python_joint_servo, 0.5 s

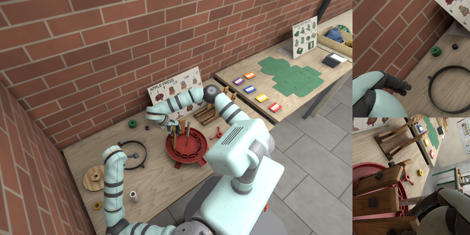R joints 109 39 -101 80 -114 139 -71, 465 -138 204, -29 16 -95, -37 -93 -4, 6, tips 12 29 105, 17 49 104, 3 47 105. L joints 56 34 -9 112 97 -136 75, 528 169 270, -3 -4 -100, -94 34 1, 81, tips 13 10 103, 18 -89 104, 3 -90 105. Torso joints 221. Base. Camera 63 346 1092, 41 -50 -76, -75 -66 3
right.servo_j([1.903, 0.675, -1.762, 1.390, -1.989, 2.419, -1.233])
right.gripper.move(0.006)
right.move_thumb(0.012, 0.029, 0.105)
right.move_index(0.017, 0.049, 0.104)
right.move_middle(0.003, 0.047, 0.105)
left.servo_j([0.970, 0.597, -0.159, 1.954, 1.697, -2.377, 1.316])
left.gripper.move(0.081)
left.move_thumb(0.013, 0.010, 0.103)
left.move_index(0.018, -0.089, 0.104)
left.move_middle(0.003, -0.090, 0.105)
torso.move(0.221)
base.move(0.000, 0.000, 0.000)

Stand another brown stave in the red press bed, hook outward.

right.servo_j([1.876, 0.665, -1.757, 1.384, -1.993, 2.396, -1.212])
right.gripper.move(0.000)
right.move_thumb(0.014, 0.041, 0.101)
right.move_index(0.017, 0.044, 0.103)
right.move_middle(0.004, 0.042, 0.103)
